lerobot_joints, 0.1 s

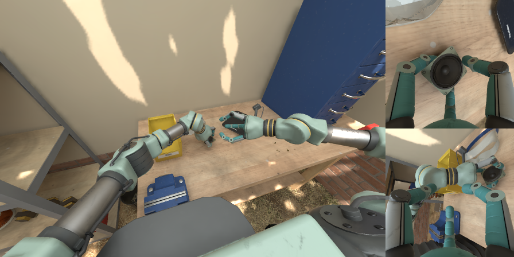R joints 39 90 -53 134 -109 15 4, 446 -267 229, 67 63 -40, -32 -24 -92, 52, tips 0 -35 146, 29 17 146, -29 17 146. L joints 68 -16 -81 47 -131 66 -24, 562 -259 26, 19 -46 -87, 33 -80 50, 46, tips 0 33 145, 27 -15 146, -26 -14 146. Torso joints 441. Camera 105 -28 601, 69 -20 -69, -28 -96 0
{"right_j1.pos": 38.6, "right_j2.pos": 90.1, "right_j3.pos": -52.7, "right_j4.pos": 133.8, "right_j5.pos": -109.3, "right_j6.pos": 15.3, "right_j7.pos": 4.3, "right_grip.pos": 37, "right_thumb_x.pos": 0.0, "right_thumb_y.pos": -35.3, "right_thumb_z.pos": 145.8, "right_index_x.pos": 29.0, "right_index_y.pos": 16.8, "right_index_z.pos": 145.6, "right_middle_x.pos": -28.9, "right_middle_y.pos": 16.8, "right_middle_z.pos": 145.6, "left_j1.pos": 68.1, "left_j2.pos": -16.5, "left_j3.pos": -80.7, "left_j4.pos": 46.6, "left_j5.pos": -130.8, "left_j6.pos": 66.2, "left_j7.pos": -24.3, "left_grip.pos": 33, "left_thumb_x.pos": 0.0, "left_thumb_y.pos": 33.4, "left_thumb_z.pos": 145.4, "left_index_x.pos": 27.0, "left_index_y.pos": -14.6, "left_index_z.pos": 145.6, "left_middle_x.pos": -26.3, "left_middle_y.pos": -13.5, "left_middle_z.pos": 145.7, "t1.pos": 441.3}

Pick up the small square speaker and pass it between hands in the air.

{"right_j1.pos": 38.3, "right_j2.pos": 87.6, "right_j3.pos": -52.4, "right_j4.pos": 134.0, "right_j5.pos": -111.6, "right_j6.pos": 15.0, "right_j7.pos": 2.1, "right_grip.pos": 37, "right_thumb_x.pos": 0.0, "right_thumb_y.pos": -35.3, "right_thumb_z.pos": 146.8, "right_index_x.pos": 31.0, "right_index_y.pos": 17.8, "right_index_z.pos": 146.6, "right_middle_x.pos": -31.0, "right_middle_y.pos": 17.8, "right_middle_z.pos": 146.6, "left_j1.pos": 68.1, "left_j2.pos": -16.5, "left_j3.pos": -80.7, "left_j4.pos": 46.6, "left_j5.pos": -130.9, "left_j6.pos": 66.1, "left_j7.pos": -24.2, "left_grip.pos": 19, "left_thumb_x.pos": 0.0, "left_thumb_y.pos": 27.4, "left_thumb_z.pos": 144.4, "left_index_x.pos": 16.0, "left_index_y.pos": -8.6, "left_index_z.pos": 142.6, "left_middle_x.pos": -14.3, "left_middle_y.pos": -8.5, "left_middle_z.pos": 142.7, "t1.pos": 441.4}
